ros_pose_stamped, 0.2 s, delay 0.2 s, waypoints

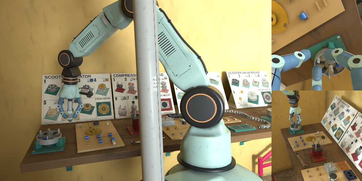R 402 334 129, 9 5 -100, -38 93 2, 25, tips 0 -21 147, 18 10 146, -18 11 146. Base. Camera -444 421 411, 88 -42 -20, -43 -90 1
pose: {position: {x: 0.4017, y: 0.3344, z: 0.1293}, orientation: {x: -0.191, y: 0.980, z: 0.017, w: 0.047}}
gripper: {position: 0.0255}
thumb: {thumb_x: 0.0000, thumb_y: -0.0206, thumb_z: 0.1469}
index: {index_x: 0.0180, index_y: 0.0104, index_z: 0.1463}
middle: {middle_x: -0.0179, middle_y: 0.0106, middle_z: 0.1463}
base: {forward: 0.0000, left: 0.0000, turn_left: 0.000}

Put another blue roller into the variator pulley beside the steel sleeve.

pose: {position: {x: 0.4032, y: 0.2934, z: 0.1143}, orientation: {x: 0.094, y: 0.991, z: 0.015, w: 0.090}}
thumb: {thumb_x: 0.0000, thumb_y: -0.0205, thumb_z: 0.1465}
index: {index_x: 0.0179, index_y: 0.0110, index_z: 0.1462}
middle: {middle_x: -0.0176, middle_y: 0.0104, middle_z: 0.1463}
base: {forward: -0.0006, left: 0.0001, turn_left: 0.000}
